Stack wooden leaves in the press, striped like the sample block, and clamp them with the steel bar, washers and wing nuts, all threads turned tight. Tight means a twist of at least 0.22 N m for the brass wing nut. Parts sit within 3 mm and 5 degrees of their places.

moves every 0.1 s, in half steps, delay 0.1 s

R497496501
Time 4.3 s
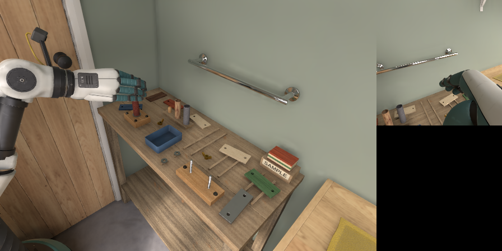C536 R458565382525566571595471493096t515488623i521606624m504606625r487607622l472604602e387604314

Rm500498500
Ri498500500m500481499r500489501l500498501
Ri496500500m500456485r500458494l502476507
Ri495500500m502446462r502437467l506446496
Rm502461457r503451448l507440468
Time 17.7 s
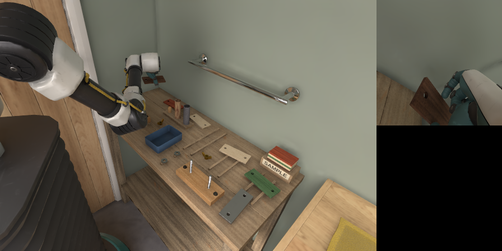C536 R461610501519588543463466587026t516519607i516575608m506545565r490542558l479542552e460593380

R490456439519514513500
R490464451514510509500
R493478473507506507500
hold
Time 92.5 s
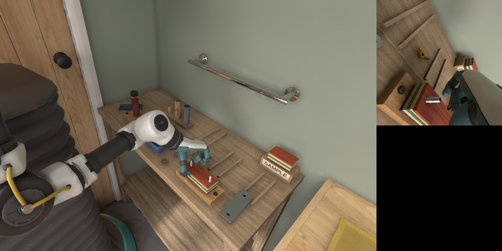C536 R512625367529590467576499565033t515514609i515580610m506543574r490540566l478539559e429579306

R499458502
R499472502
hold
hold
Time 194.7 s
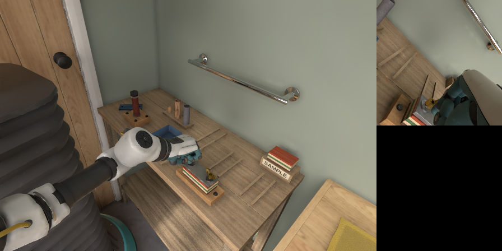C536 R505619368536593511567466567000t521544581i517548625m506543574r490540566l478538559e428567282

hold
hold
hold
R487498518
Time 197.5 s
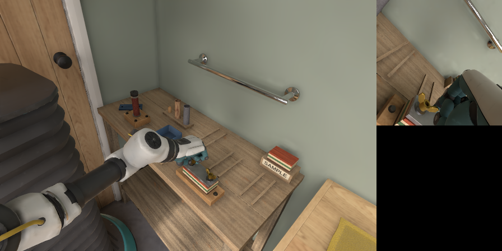C536 R508619367536593510567467567000t521544581i516556627m506543574r490540566l478538559e431566281

R458498526i501495499
R477498545i501494498
R498498553
R522498544i500498499
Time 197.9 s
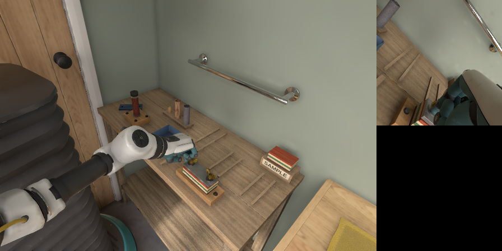C536 R503619374536593510567466567000t521544581i518546624m506543574r490540566l478538559e423573289

R537498528i499503501
R545498504i499504502
R539498482
R522500464
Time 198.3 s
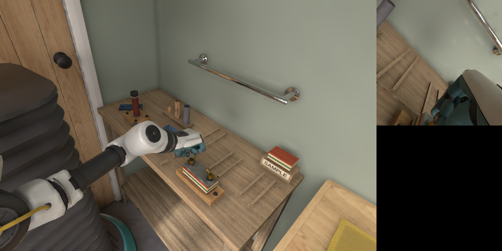C536 R511619375536593511567466567000t521544581i517547624m506543574r490540566l478538559e430572290

R501500456
R478498463
R462498478
R455498500i500497499
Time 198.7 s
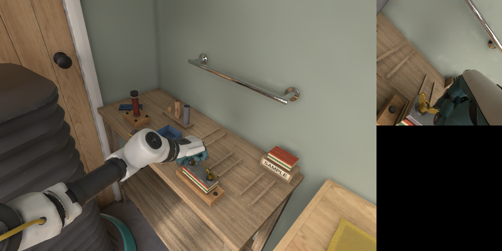C536 R509620367536593511567466567000t521544581i517552626m506543574r490540566l478538559e431567282

R457498520i501496499
R474498538
R493498550i501496499
R516498546
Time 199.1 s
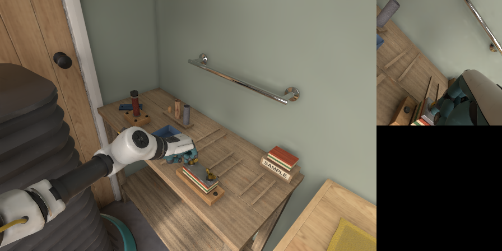C536 R503620373536593510567466567000t521544581i518546624m506543574r490540566l478538559e423572289

R534498533
R544498509i499503501
R543498487
R526498469i499505502
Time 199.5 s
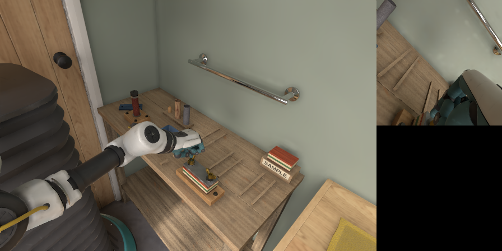C536 R511620376536593511567466567000t521544581i518544623m506543574r490540566l478538559e430573291

R508498458
R484498462i499503501
R466498472
R457498494
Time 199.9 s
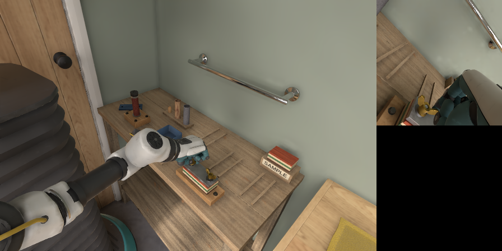C536 R509620368536593511567466567000t521544581i516552626m506543574r490540566l478538559e432567282

R458498514
R472498534
R488498546i500496499
R504498543i500498499
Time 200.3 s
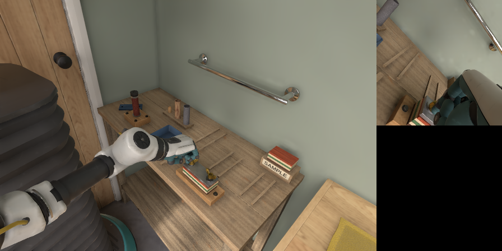C536 R503620372536593510567467566000t521544581i517547624m506543574r490540566l478538559e423572288

R517498534
R522498521
R522498509i499505502
R516498505i498508503
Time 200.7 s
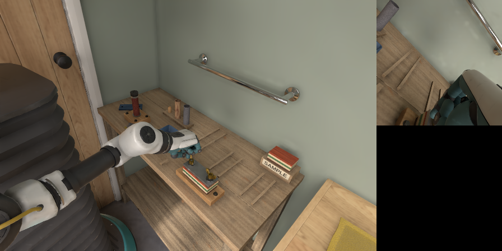C536 R507620377536593511567466567000t521544581i519538620m506543574r490540566l478538559e425574292

Ri498512505
Ri497514506
Ri497516506
R510498499
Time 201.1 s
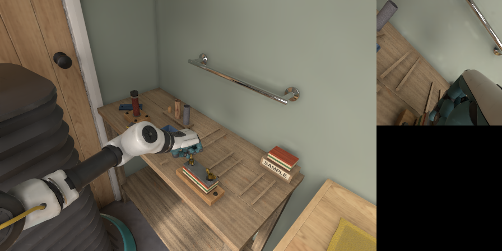C536 R507620377536593511567466566000t521543580i519537620m506543574r490540566l478538559e426574293

R523498498i497514505
R537498497i497515505
R536498495i497517506
Ri496520507
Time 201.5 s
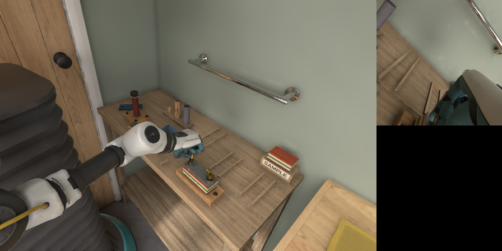C536 R509620377535593511567466566000t521542581i519536619m506543574r490540566l478538559e429574292

R523498493i496521507
Ri495524508
R519498493i495526508
R503498492i495527508
R484496492t500501500i495529509
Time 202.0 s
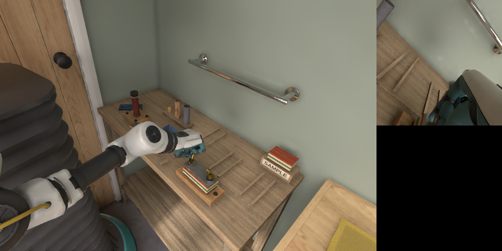C536 R509620377535593511567466566000t521542581i519536620m506543574r490540566l478538559e428574292

R480482494t500501500i495527507
R485464498498500499500t500501499i495526505
R503450495498508499500i496523503
R523446486498518499500
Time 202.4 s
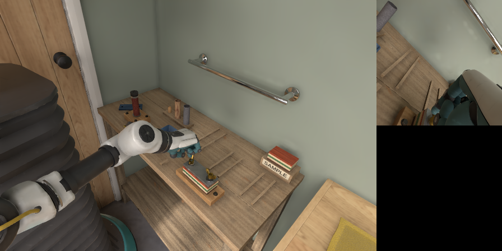C536 R505616375536593510568467566000t521543581i516555627m506543574r490540566l478538559e426572289

R536460476498526499500i500499500
R545474469498530499500i502487497
R547488466498534499500i502485497
R546498465498534499500i502489497
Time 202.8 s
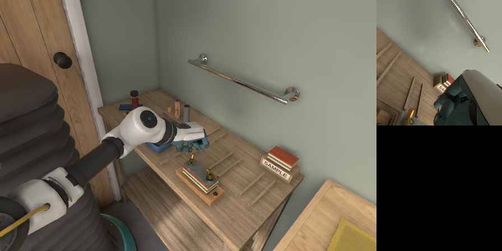C536 R514609369537593503579467552000t521544580i516555626m506543574r490540566l478538559e434570288

R541508464498534499500i501496499
R540512466500532500500i500498499
R533514469500528500500i500499500
R525512475499522497500
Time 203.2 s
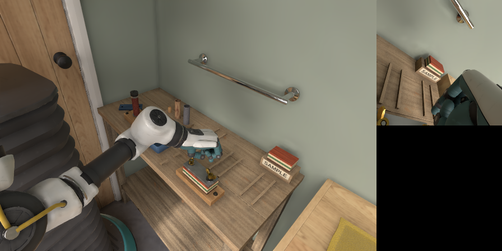C536 R523611360536593494589467531000t521544580i517548624m506543574r490540566l478538559e438570290

R513508487
R504502498500504500500
hold
hold
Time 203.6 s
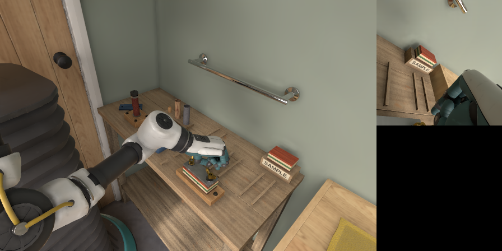C536 R525613358536593491591467524000t521544580i517548625m506543574r490540566l478538559e439570291

R480500497
R465504492498500499500
R457510490
R463512491
